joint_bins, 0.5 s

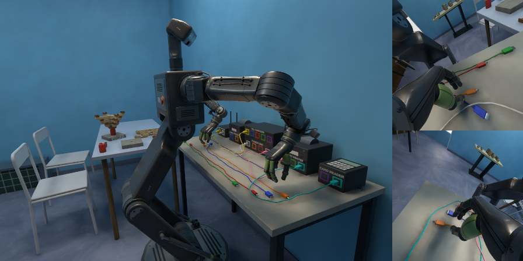R joints 93 73 -123 102 -78 94 39, 270 -429 66, -2 -14 -99, -98 18 0, 21, tips 15 28 124, 24 65 125, 6 65 125, -10 40 66, -21 39 59. L joints 86 45 -121 113 -71 78 70, 256 224 43, -2 14 -99, 99 14 0, 21, tips 15 -29 124, 23 -65 125, 6 -65 125, -10 -40 66, -21 -39 60. Torso joints 432. Base. Camera -274 -994 444, 35 91 -24, 93 -37 -5

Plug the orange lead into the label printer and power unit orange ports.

108 121 124 105 119 109 103 57 128 128 128 128 128 128 128 128 128 128 128 128 128 128 128 119 131 124 118 119 123 117 55 128 128 128 128 128 128 128 128 128 128 128 128 128 128 128 128 128 128 128
